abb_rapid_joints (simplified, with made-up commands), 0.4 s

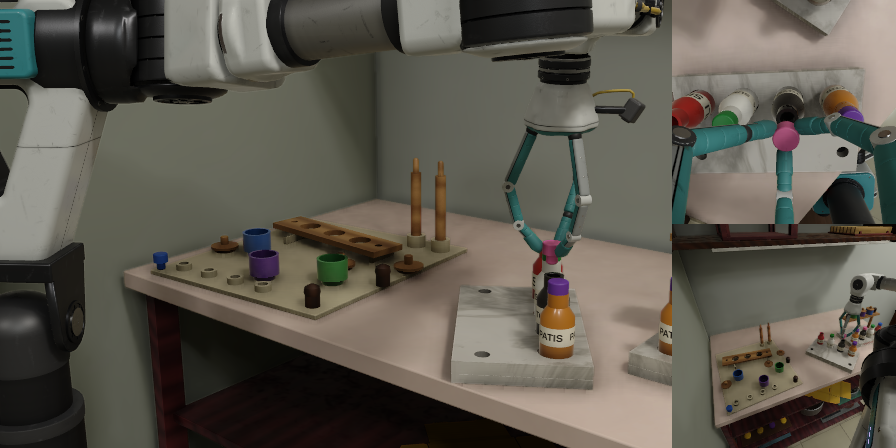R joints 78 125 -81 107 -82 84 17, 198 -614 144, 4 2 -100, -81 58 -2, 19, tips 0 -14 199, 15 8 199, -14 8 199. Torso joints 370. Base. Camera -902 -482 467, 96 12 -26, 12 -99 -3
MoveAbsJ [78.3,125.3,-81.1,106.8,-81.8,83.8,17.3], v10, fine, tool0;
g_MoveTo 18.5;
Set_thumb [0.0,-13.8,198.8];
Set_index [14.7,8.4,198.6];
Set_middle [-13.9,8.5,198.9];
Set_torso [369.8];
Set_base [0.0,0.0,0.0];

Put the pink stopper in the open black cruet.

MoveAbsJ [78.1,125.6,-81.8,106.6,-82.1,83.0,17.5], v20, fine, tool0;
g_MoveTo 3.8;
Set_thumb [0.0,-2.0,194.9];
Set_index [-1.9,-0.6,191.8];
Set_middle [3.0,-0.4,192.1];
